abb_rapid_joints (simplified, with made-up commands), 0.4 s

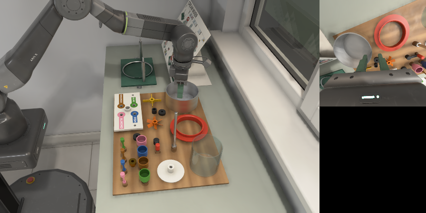R joints -10 57 49 0 74 25, 728 47 125, 0 0 -100, -26 -96 0, 32. Torso joints 458. Base. Camera 541 -761 773, 10 74 -66, 99 -12 0
MoveAbsJ [-9.7,56.6,49.3,-0.2,74.0,25.1], v10, fine, tool0;
g_MoveTo 32.0;
Set_torso [457.6];
Set_base [0.0,0.0,0.0];

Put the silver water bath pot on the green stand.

MoveAbsJ [-9.7,57.4,49.3,-0.2,73.2,25.1], v10, fine, tool0;
Set_base [-0.1,0.0,0.0];
